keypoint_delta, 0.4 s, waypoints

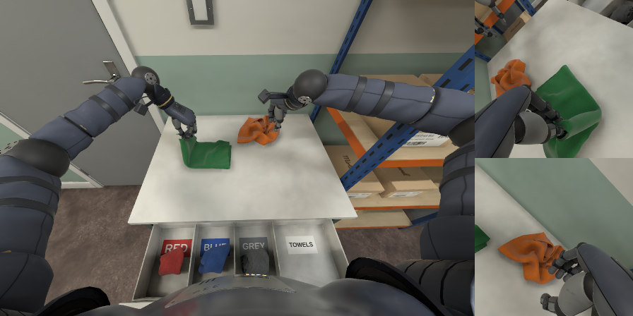R 137 384 461, 0 100 0, -16 0 99, 33, tips 15 23 124, 21 71 125, 4 71 125, -13 71 122, -28 73 109. L -204 436 449, -19 98 1, -98 -19 4, 0, tips 15 -41 126, 22 -54 127, 4 -53 126, -12 -47 122, -28 -49 109. Base. Head -5 52. Camera 1356, 0 79 62, 100 0 0

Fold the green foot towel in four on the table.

R500500500500500496499500505t500500500i500500500m500500500r500500500l500500500 L458514503519504498519501498t505459478i497524489m501512494l500500500 B500500500 E500500
